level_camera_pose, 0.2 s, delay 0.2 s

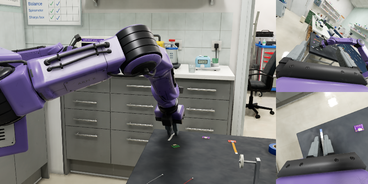R 134 361 1013, 21 84 50, 92 0 -39, 16. L -181 114 1226, 90 7 -44, -38 -40 -83, 94. Camera 380, 0 21 98, 100 -1 0
R534590503521584550592500461016 L455529557590507456462460417094

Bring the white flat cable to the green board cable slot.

R534591503521584550592500461016
